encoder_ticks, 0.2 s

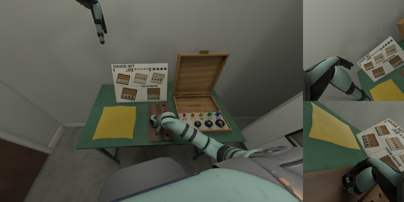R joints 10 27 -36 110 34 -76 45, 389 -119 24, 0 0 -100, 92 38 0, 31, tips 12 16 105, 18 61 106, 4 60 106. L joints 124 47 -82 87 124 -101 98, 486 42 544, 0 0 -100, -100 0 0, 81, tips 13 10 103, 18 -89 104, 3 -90 105. Torso joints 389. Base. Head -14 49. Camera 76 -20 658, 63 -16 -76, -25 -97 0
2159,2351,1636,3296,2438,1178,2561,31,12,16,105,18,61,106,4,60,106,3457,2588,1113,3042,3456,902,3167,81,13,10,103,18,-89,104,3,-90,105,389,0,0,2048,1886,2603

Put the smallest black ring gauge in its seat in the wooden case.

2159,2351,1636,3296,2438,1179,2561,16,13,25,103,17,53,104,4,54,104,3457,2587,1113,3042,3456,902,3167,81,13,10,103,18,-89,104,3,-90,105,389,0,0,2048,1886,2602
